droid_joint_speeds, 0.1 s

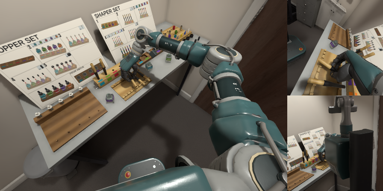R joints 79 34 -83 75 -64 77 110, 556 -59 59, -4 -3 -100, -28 96 -1, 13, tips 15 32 125, 24 61 125, 6 59 125, -10 41 60, -21 41 54. Torso joints 644. Base. Camera 123 -21 532, 53 -14 -83, -25 -97 0

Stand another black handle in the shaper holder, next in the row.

[-0.19, 0.15, 0.22, -0.02, 0.33, -0.26, 0.20, 1.00, 0.000, 0.000, 0.000, 0.000, 0.000, 0.000, 0.000, 0.000, 0.000, 0.000, 0.000, 0.000, 0.000, 0.000, 0.000, 0.000, 0.000, 0.000, 0.00]
